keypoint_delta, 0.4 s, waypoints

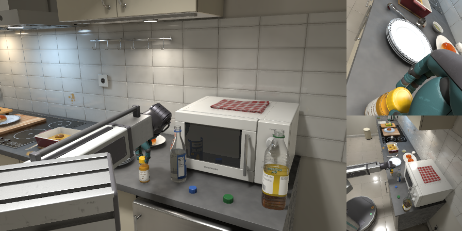R -134 461 1029, 1 100 1, -62 0 79, 31, tips 15 22 121, 23 67 123, 6 68 122, -8 29 64, -17 31 56. Camera 565, -1 27 96, 100 2 0

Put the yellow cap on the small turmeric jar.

R499509501485500506518500490t503527491i499485496m500488496r499500498l500500501
